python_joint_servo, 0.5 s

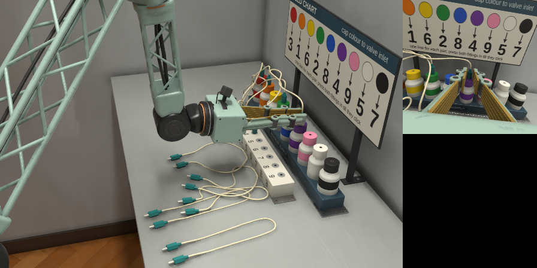R joints 47 44 128 -137 78 -5, 428 -770 998, 0 -99 -12, -100 0 0, 19. Torso joints 37. Base. Camera -559 -277 1630, 82 -19 -54, -24 -97 -1
arm.servo_j([0.829, 0.770, 2.242, -2.384, 1.353, -0.092])
arm.gripper.move(0.019)
torso.move(0.037)
base.move(0.000, 0.000, 0.000)

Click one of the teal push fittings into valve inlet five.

arm.servo_j([0.821, 0.723, 2.257, -2.371, 1.284, -0.116])
arm.gripper.move(0.026)
